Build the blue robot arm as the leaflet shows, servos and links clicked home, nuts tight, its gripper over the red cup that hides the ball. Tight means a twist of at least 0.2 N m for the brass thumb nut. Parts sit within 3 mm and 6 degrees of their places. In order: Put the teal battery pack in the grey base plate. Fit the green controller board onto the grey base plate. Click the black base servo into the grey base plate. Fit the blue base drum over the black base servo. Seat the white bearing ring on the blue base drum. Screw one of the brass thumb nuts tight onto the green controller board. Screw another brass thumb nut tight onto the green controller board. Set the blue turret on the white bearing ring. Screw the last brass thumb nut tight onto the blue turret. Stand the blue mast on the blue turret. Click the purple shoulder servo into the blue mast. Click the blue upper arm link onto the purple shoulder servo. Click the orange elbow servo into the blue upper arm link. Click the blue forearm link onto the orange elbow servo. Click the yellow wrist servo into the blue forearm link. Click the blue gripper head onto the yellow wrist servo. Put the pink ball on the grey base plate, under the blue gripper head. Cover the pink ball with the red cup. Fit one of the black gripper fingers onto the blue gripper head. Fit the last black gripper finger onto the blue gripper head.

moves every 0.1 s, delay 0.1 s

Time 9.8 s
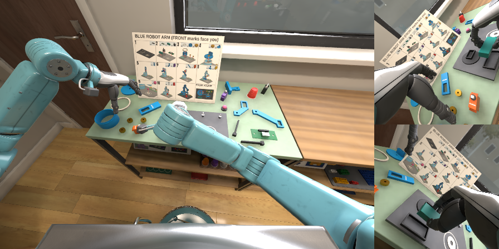C554 R489598322496598517511483598022t515527624i521564625m504564625e552591280 L443584338500600499450499414096t515512623i521394624m504394625e386567271

R500515500e509500502
R501512500
R500507500
hold
hold
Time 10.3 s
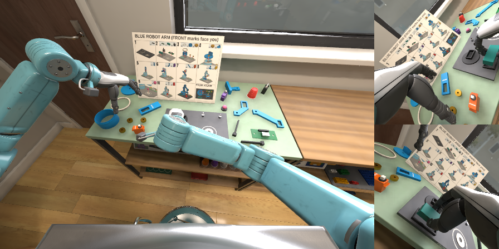C554 R488605321495599516511484598022t515527624i521564625m504564625e554592280 L443584338500600499450499414096t515512623i521394624m504394625e386567271

R500501500501500501500
R500503499
R500505499501499501500
R500504500
R501503499
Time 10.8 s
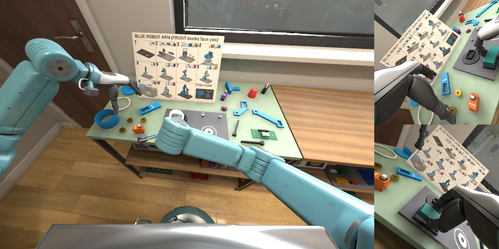C554 R488606321494598518510483598022t515527624i521564625m504564625e555593279 L443584338500600499450499414096t515512623i521394624m504394625e386567271

R502502498499500500500
R502502499496500499500
R500503502493500498500
R499504503491501497500
R499505503491500497500
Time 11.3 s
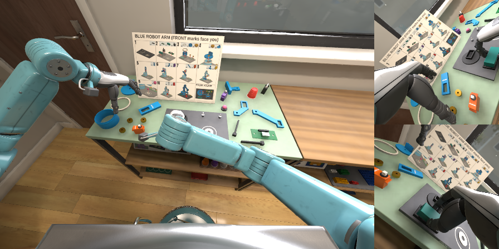C554 R489608321496600509510492599022t515527624i521564625m504564625e553592280 L443584338500600499450499414096t515512623i521394624m504394625e386567271

R499504503493500498500e495493506
R499503502495500498500e498493507
R499501501
hold
hold
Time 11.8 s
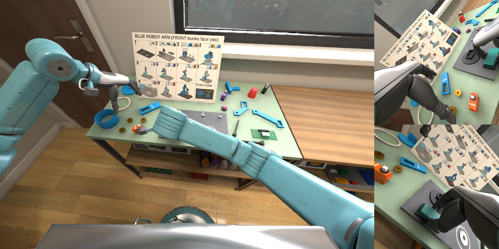C554 R488609322499600501510499599022t515527624i521564625m504564625e552590282 L443584338500600499450499414096t515512623i521394624m504394625e386567271

Rt500514497i500490498m500495499
Rt500505499i500497499m500498499
R500498500t500499500i500501500m500501500
R500495500t500499500
R500487500t500499500i500502500m500502500e501490509
R502480500t500498500i500502500m500502500e503484514
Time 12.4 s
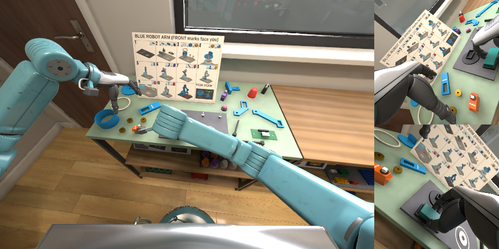C554 R488607322499600501510499600027t515524625i521566626m504566625e552588283 L443584338500600499450499414096t515512623i521394624m504394625e386567271

R509478500t500495500i500507500m500506500e512479519
R520481500t500490500i500512500m500511500e526471524
R537488501t500486500i500515500m500516500e545470521
R552495501t500486500i500515500m500516500e559475511
R561500501e565486498
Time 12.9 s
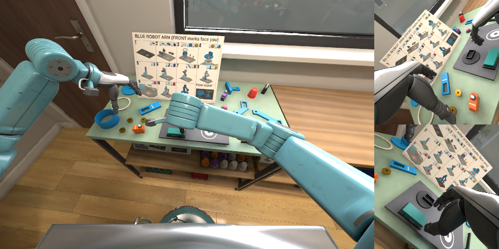C554 R503599322499600502510498599058t515510625i521583626m504583625e570575293 L443584338500600499450500414096t515512623i521394624m504394625e386568271

R564502501e564494486
R564503501e563496478
R565503501499501499500e562493471
R565503501e560489466
R565503501e558484461
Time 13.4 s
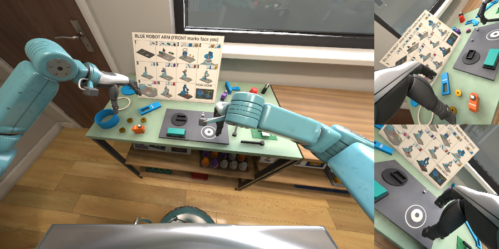C554 R537600323499600501511499599067t515506625i521588626m504588625e603571280 L443584338500600499450500414096t515512623i521394624m504394625e386567271

R564503501499500500500e554481456
R564503501e547480452
R565503501
R564503501
R557502502500500499500
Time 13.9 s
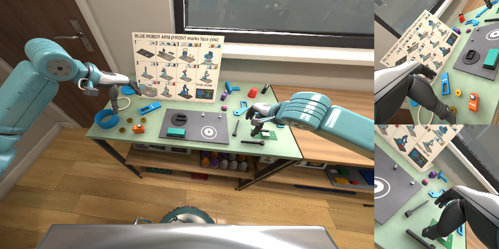C554 R571602323499600500510500599067t515506625i521588626m504588625e628559255 L443584338500600499450500414096t515512623i521394624m504394625e386567271

R546504501
R529509501
R515514500
R505514500
R501512500
